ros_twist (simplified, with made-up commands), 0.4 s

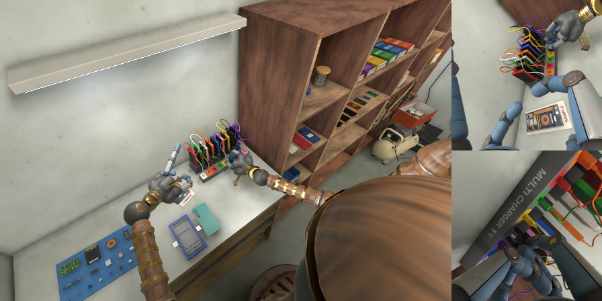R 793 -115 77, 95 -4 -32, 32 -6 95, 0, tips 0 33 117, 9 2 176, 0 -8 151, -10 2 177. L 719 221 259, 52 -75 -42, -82 -57 0, 30, tips 0 25 163, 146 0 157, 0 -25 162, -144 0 160. Base. Camera 138 368 1020, 55 -38 -74, -59 -81 -3

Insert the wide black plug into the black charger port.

right_twist: {linear: {x: 0.000, y: -0.001, z: 0.002}, angular: {x: 0.00, y: 0.00, z: 0.00}}
right_gripper: {position: 0.000}
right_thumb: {thumb_x: 0.000, thumb_y: 0.000, thumb_z: 0.000}
right_index: {index_x: 0.000, index_y: 0.000, index_z: 0.000}
right_middle: {middle_x: 0.000, middle_y: 0.000, middle_z: 0.000}
right_ring: {ring_x: 0.000, ring_y: 0.000, ring_z: 0.000}
left_twist: {linear: {x: 0.000, y: 0.000, z: 0.000}, angular: {x: 0.00, y: 0.00, z: 0.00}}
left_gripper: {position: 0.029}
left_thumb: {thumb_x: 0.000, thumb_y: 0.000, thumb_z: 0.000}
left_index: {index_x: 0.000, index_y: 0.000, index_z: 0.000}
left_middle: {middle_x: 0.000, middle_y: 0.000, middle_z: 0.000}
left_ring: {ring_x: 0.000, ring_y: 0.000, ring_z: 0.000}
cmd_vel: {linear: {x: 0.000, y: 0.000}, angular: {z: 0.000}}
